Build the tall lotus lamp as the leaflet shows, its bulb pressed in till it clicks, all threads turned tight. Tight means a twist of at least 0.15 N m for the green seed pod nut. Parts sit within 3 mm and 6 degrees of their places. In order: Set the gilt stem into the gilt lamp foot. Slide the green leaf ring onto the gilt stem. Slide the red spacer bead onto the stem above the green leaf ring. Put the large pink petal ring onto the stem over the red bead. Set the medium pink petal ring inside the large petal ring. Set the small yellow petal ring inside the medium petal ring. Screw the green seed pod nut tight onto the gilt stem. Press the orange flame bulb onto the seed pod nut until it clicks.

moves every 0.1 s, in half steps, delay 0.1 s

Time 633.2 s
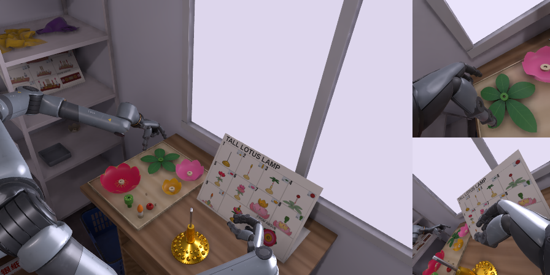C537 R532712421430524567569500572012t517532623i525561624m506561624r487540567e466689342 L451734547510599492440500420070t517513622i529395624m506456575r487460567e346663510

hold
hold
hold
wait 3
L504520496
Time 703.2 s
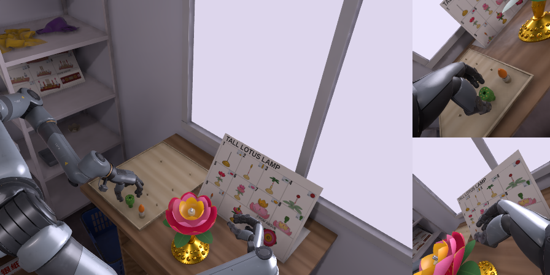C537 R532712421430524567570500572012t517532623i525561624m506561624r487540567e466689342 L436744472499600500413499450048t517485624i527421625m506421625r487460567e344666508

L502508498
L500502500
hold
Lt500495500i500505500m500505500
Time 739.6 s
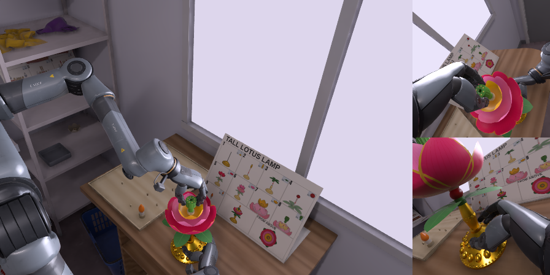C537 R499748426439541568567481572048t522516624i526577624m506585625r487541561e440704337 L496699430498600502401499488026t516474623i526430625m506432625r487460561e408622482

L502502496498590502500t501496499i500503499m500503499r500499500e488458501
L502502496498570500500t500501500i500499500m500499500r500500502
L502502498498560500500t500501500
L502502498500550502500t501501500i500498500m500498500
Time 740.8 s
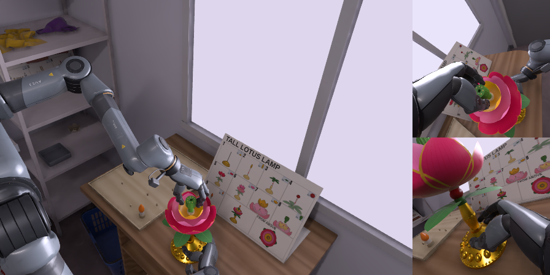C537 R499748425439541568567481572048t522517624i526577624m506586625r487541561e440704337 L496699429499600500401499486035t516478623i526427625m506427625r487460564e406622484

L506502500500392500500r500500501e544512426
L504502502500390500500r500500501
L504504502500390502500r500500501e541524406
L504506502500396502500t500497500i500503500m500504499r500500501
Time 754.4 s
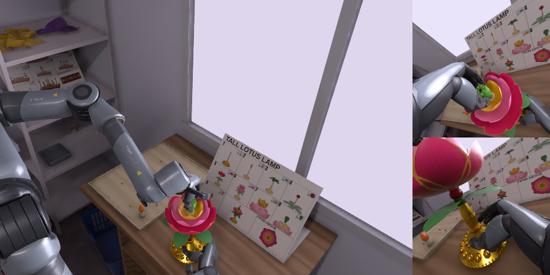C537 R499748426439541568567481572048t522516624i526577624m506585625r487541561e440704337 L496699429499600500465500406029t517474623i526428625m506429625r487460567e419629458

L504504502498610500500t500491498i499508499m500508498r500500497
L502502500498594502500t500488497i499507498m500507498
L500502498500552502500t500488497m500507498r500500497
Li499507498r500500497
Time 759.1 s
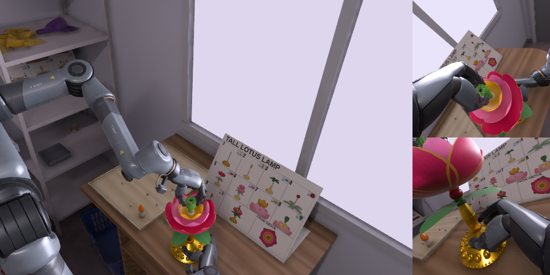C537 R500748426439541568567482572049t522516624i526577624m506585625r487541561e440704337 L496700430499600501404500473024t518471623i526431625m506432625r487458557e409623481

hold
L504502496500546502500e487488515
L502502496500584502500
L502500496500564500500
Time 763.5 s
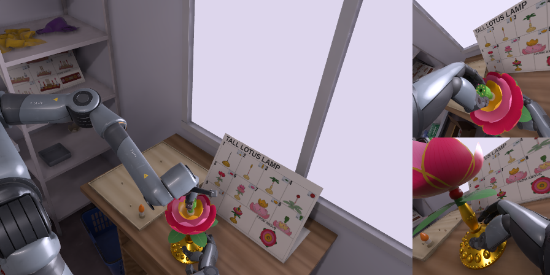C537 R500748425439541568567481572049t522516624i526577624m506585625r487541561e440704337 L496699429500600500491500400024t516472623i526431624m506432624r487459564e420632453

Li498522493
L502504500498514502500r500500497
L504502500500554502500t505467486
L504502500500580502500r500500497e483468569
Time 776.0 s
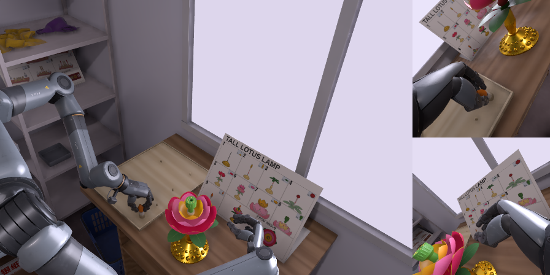C537 R532712421430524567569500572012t517533623i525561625m506561624r487540567e466689342 L449745460499600500407499463014t517471623i525440624m506439624r487460563e376648508

L500484500m500506498r500500497
L500478500e500480504
L500466500r500499497e502468504
L500452500
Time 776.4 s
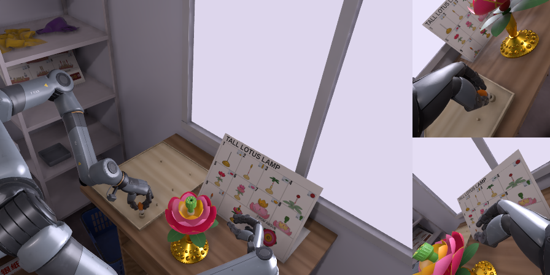C537 R532712421430524567569500572012t517533623i525561625m506561624r487540567e466689342 L449741460499600500407499463014t516471623i525441624m506439624r487460560e376645508

L500444500
L498442500r500499499
L500458500
L500482500
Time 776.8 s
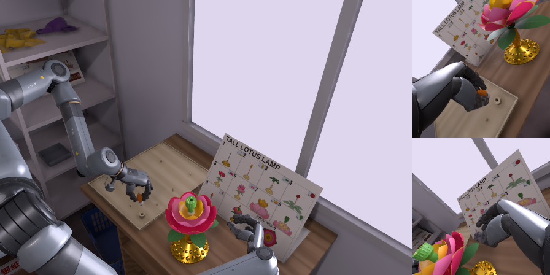C537 R532712421430524567569500572012t517533623i525561625m506561624r487540567e466689342 L449729460499600500407499463014t516471623i525441624m506439624r487458558e374637510

Lr500499499
hold
hold
hold
L498500498
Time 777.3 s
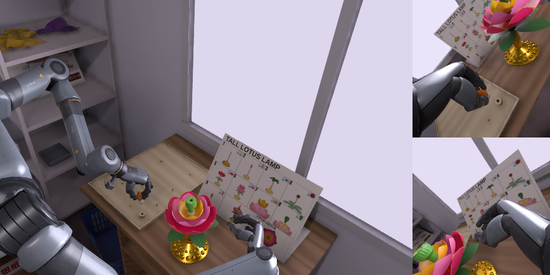C537 R532712421430524567569500572012t517533623i525561625m506561624r487540567e466689342 L449729460499600500407499463014t516471623i525441624m506439624r486457557e373636510

hold
hold
L504474496
L512446491e506460498
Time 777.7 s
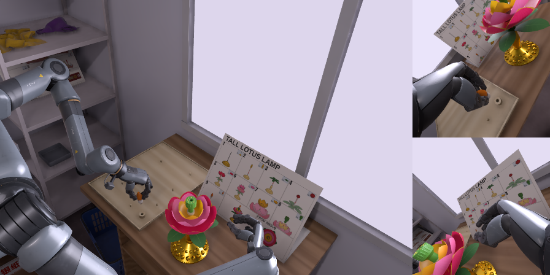C537 R532712421430524567569500572012t517533623i525561625m506561624r487540567e466689342 L449728460499600500407499463014t516471623i525441624m506439624r486457557e373636510

L527424481e518446491
L541414472500500502500e531446482
L554416463500500504500e543446474
L562420457498500504500e550450468
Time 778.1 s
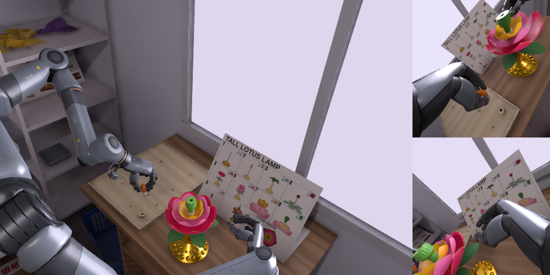C537 R532712421430524567569500572012t517533623i525561625m506561624r487540567e466689342 L456712455498600500407498463014t516471623i525441624m506439624r486457556e377626508

L566424455498500504500e552454463
L568430455498500504500
L570434453498500504500
L575436452498500504500
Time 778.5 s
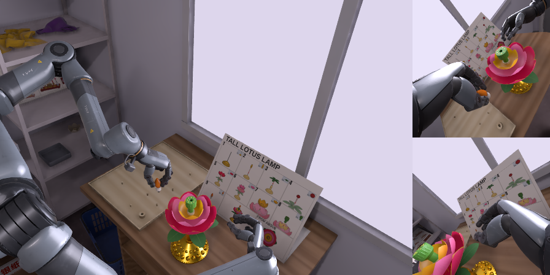C537 R532712421430524567569500572012t517533623i525561625m506561624r487540567e466689342 L471696446495600499407495463014t516471623i525441624m506439624r486457556e388617500

L577440450
L577446448500500502500e555480439
L575458450500500502500e553484435
L568470453t502487496
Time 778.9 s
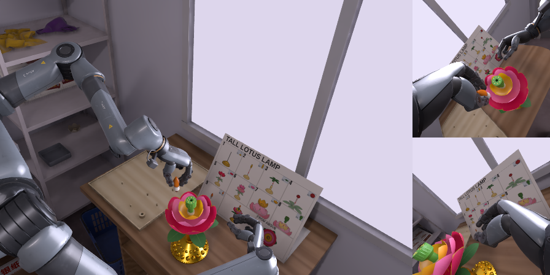C537 R532712421430524567569500572012t517533623i525561625m506561624r487540567e466689342 L487684435492600498408492463014t516471623i525441624m506439624r486457556e400612488

L550496466t502485496i499508498m500507497
L529516481t502483495i499509497m500508497
L510516495t502485496i499508497m500507497
L502506502498500500500t502488497i500506498m500506498
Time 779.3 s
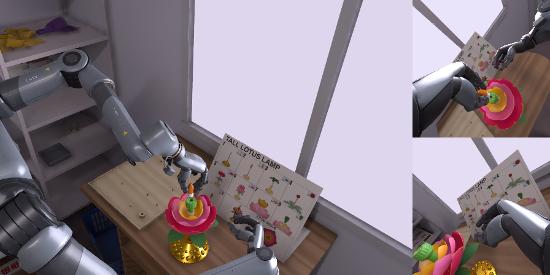C537 R532712421430524567569500572012t517533623i525561625m506561624r487540567e466689342 L497683428492600498408492463014t517471623i525441624m506439624r486457556e408614478

hold
hold
L500504502
L500510504498500500500
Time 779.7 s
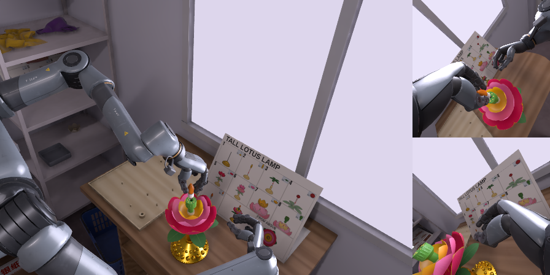C537 R532712421430524567569500572012t517533623i525561625m506561624r487540567e466689342 L497684428492600497408491463014t517471623i525441624m506439624r486457556e409614478

L500512506
L500510506498500502500
L500510504
L500510500
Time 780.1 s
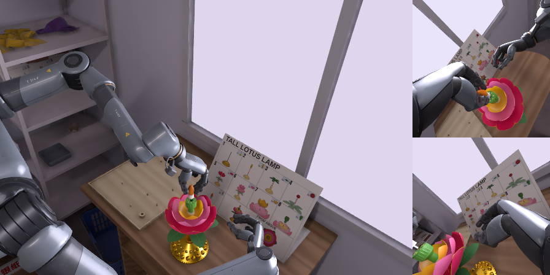C537 R532712421430524567569500572012t517533623i525561625m506561624r487540567e466689342 L497686430491599496408490463014t517471623i525441624m506439624r486457556e408616479

L500512500
L500512500
hold
hold
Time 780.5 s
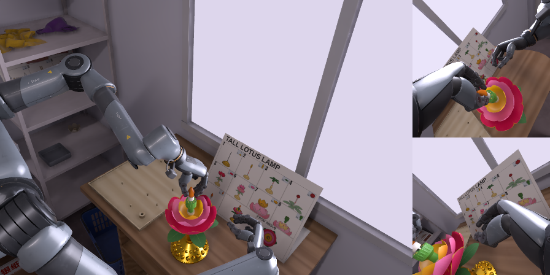C537 R532712421430524567569500572012t517533623i525561625m506561624r487540567e466689342 L497689429491599496408490463014t517471623i525441624m506439624r486457556e409617479

hold
hold
hold
hold
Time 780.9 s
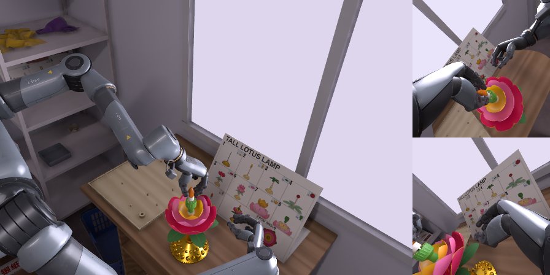C537 R532712421430524567569500572012t517533623i525561625m506561624r487540567e466689342 L497689429491599496408490463014t517471623i525441624m506439624r486457556e409617479

hold
hold
L500504500t501481494i499510496m500509496
L500510500t502474491i499513495m500512494
L498514500
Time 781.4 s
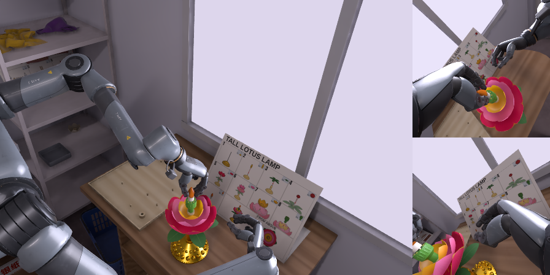C537 R532712421430524567569500572012t517533623i525561625m506561624r487540567e466689342 L497689429491599496408490463014t516471623i525441624m506440624r486457556e409617479

L498518502t503471490i499514495m500514494
L498522502t504468487i499516494m500515493
L498528502t505464484i499517493m500516492
L498532502t505463483i499518492m500517492
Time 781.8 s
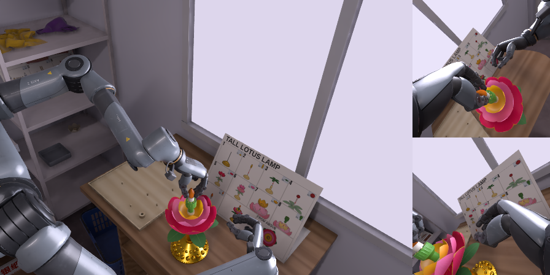C537 R532712421430524567569499572012t517533623i525561625m506561624r487540567e466689342 L497690429492600496408491463013t516471623i524442624m506440624r486457556e409618479

L498536502t506463483
L498538502
L498538504
L498540504
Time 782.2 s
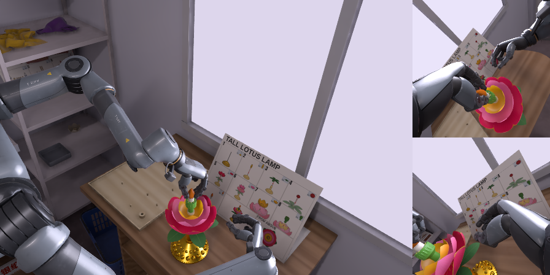C537 R531712421430524567569499572012t517533623i525561625m506561624r487540567e466689342 L497690429492600496407492463012t516470623i524443624m506440623r486457556e409619479

L498542504
L498542504e504508496
L498544504
L498546504
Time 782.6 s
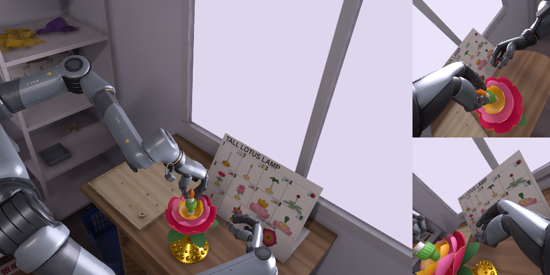C537 R531711421430524567569499572012t517533623i525561625m506561624r487540567e466689342 L497691429493600496407492463012t516471623i524444623m506441622r486457556e410619478

L496546504
L496546504
hold
hold
hold
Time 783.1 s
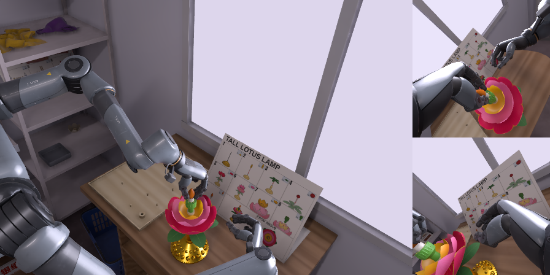C537 R531711421430524567569499572012t517533623i525561625m506561624r487540567e466689342 L498691429493600496407492463011t516471623i524444623m506442622r486457556e410618478

L498528504
L498514502
L498506502
L498500502
L498496502
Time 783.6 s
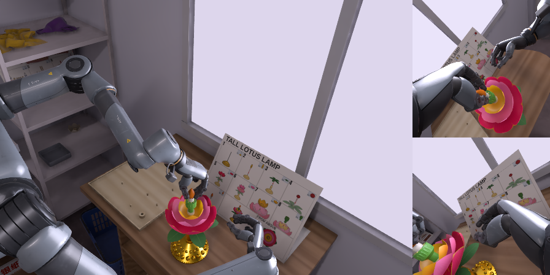C537 R532712421430524567569500572012t517533623i525561625m506561624r487540567e466689342 L498691429491600496408490463012t516471623i524444623m506441623r486457556e409618478

L498494502
L498494502
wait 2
Lt502480494i499509497m500508497
Lt500501500i500501500m500501500
Li500499500m500499500
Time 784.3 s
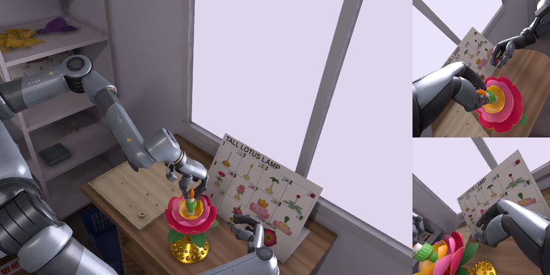C537 R532712421430524567569500572012t517533623i525561625m506561624r487540567e466689342 L497691429491600496408490463012t516471623i524443624m506441623r486457556e409618479

Lt500501500i500498500m500498500
Lt500501499i500498499m500498499
Lt500502499i500498499m500498499
Lt500506499i501490500m500491500r500501504
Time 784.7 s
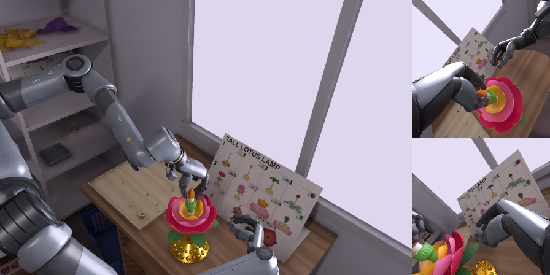C537 R532712421430524567569500572012t517533623i525561625m506561624r487540567e466689342 L497690429491599496408490463018t516474624i525440624m506438623r486457556e409618479

Lt500507500i501484500m500488501r500501505
Li501487501r500501505
Lt500502501i501494501m500495501r500501505
Lr500501505
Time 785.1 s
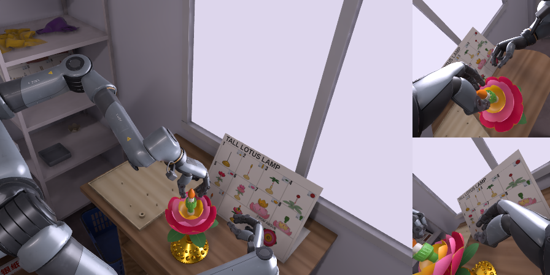C537 R532712421430524567569500572012t517533623i525561625m506561624r487540567e466689342 L497690429491599496408490463037t516480623i526426624m506428624r487458561e409618479

Li500501500r500501504
hold
hold
hold
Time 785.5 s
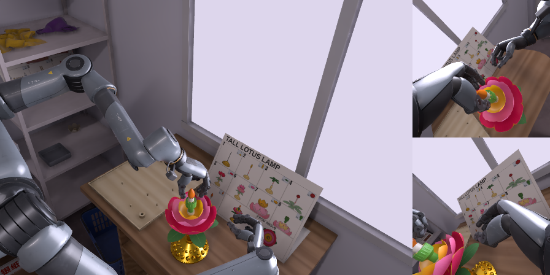C537 R532712421430524567569500572012t517533623i525561625m506561624r487540567e466689342 L497690429491599496408490463038t516481624i526426624m506426624r487460566e409618479

R506500492 L496482500t500502500i500497500m500497500
R517500483 L492460500t500508500i501492500m500492500
R527500471 L476442501t501511500i501489500m500489500
R534500466 L456436502500498500500i501492500m500492500e469456524
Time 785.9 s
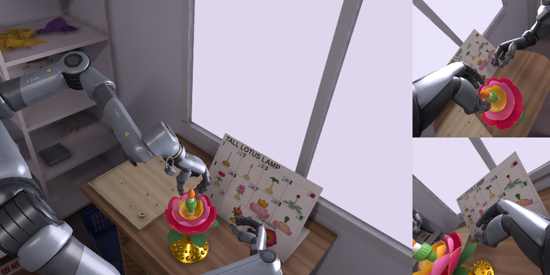C537 R535712419430524567569500572012t517533623i525561625m506561624r487540567e467688342 L496684429491599496408490463047t516485624i526421625m506421624r487460566e408616479

R534498464 L434446505498488496500e458456534
R534498464 L420462506495478490500e452464540
R528500469 L418478506493470488500
R519500479 L424490506493468488500
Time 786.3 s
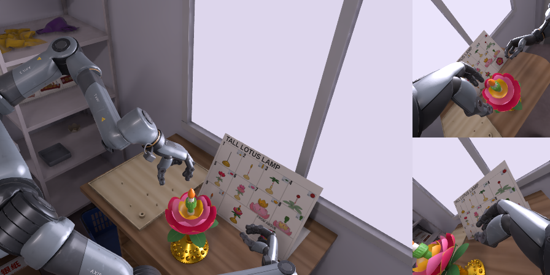C537 R542712411430524568570499572012t517533623i525561625m506561624r487540567e474681346 L482674430497600493412494453060t517492624i527415624m506415624r487460566e400607486

R511500489 L430498504493468488500
L432502505495468488500
L430504503495470488500
L430508503495472488500e479494515
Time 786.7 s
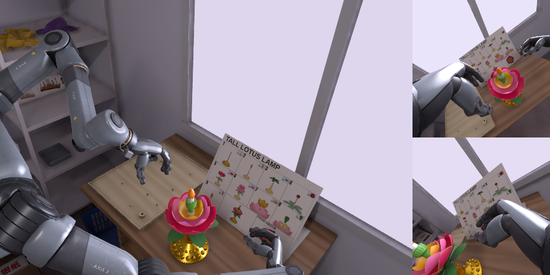C537 R544712409430524568569499572012t517533623i525561625m506561624r487540567e477677348 L467673431510599489425500434060t517492624i527415624m506415624r487460566e392605493

L438508503494476492500e483494511
L452506504496482494500e488496507
L474506503
hold
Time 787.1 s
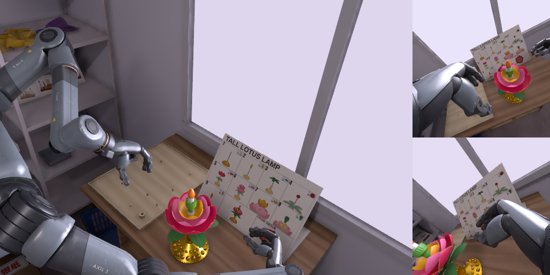C537 R544712409430524568569499572012t517533623i525561625m506561624r487540567e477677348 L455675432519597488437502423060t517492624i527415624m506415624r487460566e388604495

hold
hold
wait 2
R500498500
R500498500
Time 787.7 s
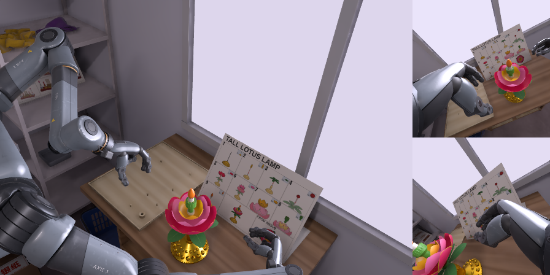C537 R544712409430524568569499572012t517533623i525561625m506561624r487540567e477677348 L455675432518598488437502423060t517492624i527415624m506415624r487460566e388604495

R500498500
hold
hold
hold
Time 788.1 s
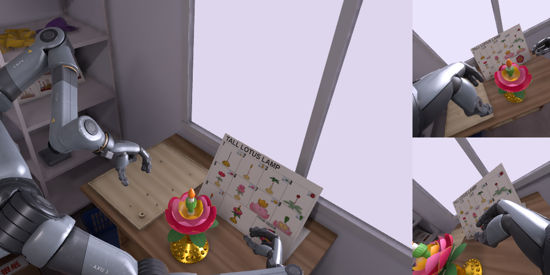C537 R544712409430524568569500572012t517533623i525561625m506561624r487540567e477677347 L455675432518598488437502423060t517492624i527415624m506415624r487460566e388604495

hold
hold
hold
hold
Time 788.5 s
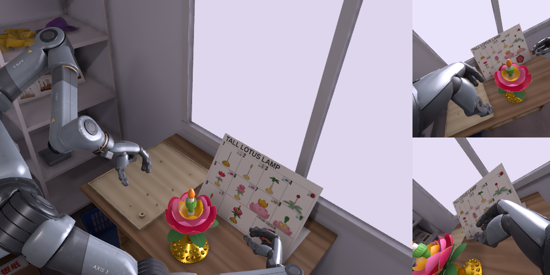C537 R544712409430524568569499572012t517533623i525561625m506561624r487540567e477677347 L455675432518598488437502423060t517492624i527415624m506415624r487460566e388604495

done
